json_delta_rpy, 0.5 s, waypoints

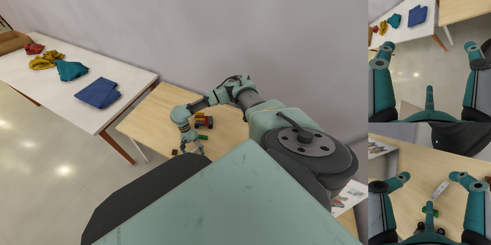R 291 -243 87, -52 -13 -84, 82 20 -54, 89, tips 0 -53 147, 45 26 146, -46 26 146. L 347 465 495, 66 -35 -66, -56 -82 -12, 142, tips 0 82 147, 71 -41 147, -71 -41 147. Base. Head -32 55. Camera 85 -37 757, 49 -31 -82, -53 -85 0

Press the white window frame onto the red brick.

{"right": {"position": {"x": -0.1, "y": -10.0, "z": -16.0}, "rotation": {"roll": -0.1, "pitch": -0.2, "yaw": -1.2}, "thumb": {"thumb_x": 0.0, "thumb_y": -0.3, "thumb_z": 0.0}, "index": {"index_x": 0.3, "index_y": 0.1, "index_z": 0.0}, "middle": {"middle_x": -0.4, "middle_y": 0.1, "middle_z": 0.0}}, "left": {"position": {"x": 0.2, "y": 0.2, "z": -0.1}, "rotation": {"roll": 0.1, "pitch": -0.1, "yaw": 0.0}}, "base": {"forward": 0.0, "left": 0.1, "turn_left": 0.0}}
